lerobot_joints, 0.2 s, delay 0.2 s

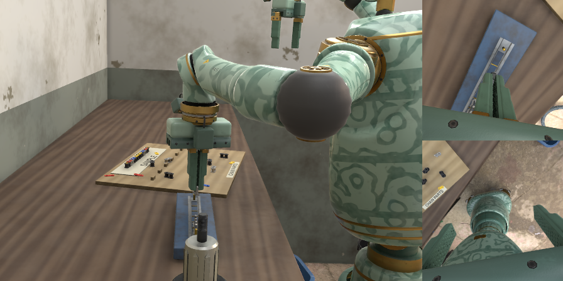R joints 142 33 -95 106 -92 120 -146, 395 -118 1172, 0 0 -100, 0 -100 0, 110. L joints 113 111 -103 139 123 -112 28, 275 428 923, 1 0 -100, -61 -79 0, 3. Torso joints 266. Camera -229 1091 1205, 57 -79 -23, -81 -59 5
{"right_j1.pos": 142.1, "right_j2.pos": 32.6, "right_j3.pos": -94.8, "right_j4.pos": 106.2, "right_j5.pos": -92.4, "right_j6.pos": 120.0, "right_j7.pos": -146.3, "right_grip.pos": 100, "left_j1.pos": 113.4, "left_j2.pos": 110.6, "left_j3.pos": -102.9, "left_j4.pos": 139.3, "left_j5.pos": 123.0, "left_j6.pos": -112.3, "left_j7.pos": 28.4, "left_grip.pos": 3, "t1.pos": 265.6}

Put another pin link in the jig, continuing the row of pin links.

{"right_j1.pos": 142.1, "right_j2.pos": 32.6, "right_j3.pos": -94.9, "right_j4.pos": 106.3, "right_j5.pos": -92.4, "right_j6.pos": 119.9, "right_j7.pos": -146.2, "right_grip.pos": 100, "left_j1.pos": 115.8, "left_j2.pos": 120.6, "left_j3.pos": -105.3, "left_j4.pos": 136.9, "left_j5.pos": 120.9, "left_j6.pos": -114.6, "left_j7.pos": 4.7, "left_grip.pos": 0, "t1.pos": 265.7}
